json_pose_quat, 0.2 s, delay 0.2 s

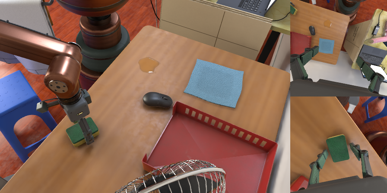R 343 -580 33, 0 -1 -100, -90 45 0, 88. L 510 -8 490, 0 0 -100, 0 100 0, 138. Camera 733 -854 775, -29 53 -80, 88 48 0
{"right": {"position": [0.343, -0.580, 0.033], "rotation": [0.004, 0.527, -0.850, 0.002], "gripper": 0.088}, "left": {"position": [0.510, -0.008, 0.490], "rotation": [0.000, 0.000, -1.000, 0.000], "gripper": 0.138}}

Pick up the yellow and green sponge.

{"right": {"position": [0.343, -0.580, 0.032], "rotation": [0.004, 0.527, -0.850, 0.003], "gripper": 0.048}}
